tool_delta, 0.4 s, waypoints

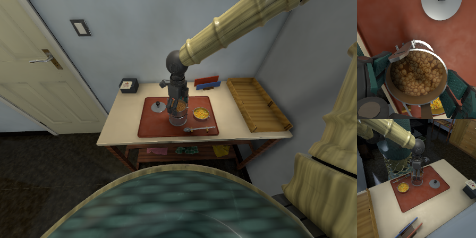R -4 449 444, 0 100 0, 54 0 84, 93. Base. Camera 561, 0 78 63, 100 0 0

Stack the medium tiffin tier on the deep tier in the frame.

R499500508500500500518 B500500500
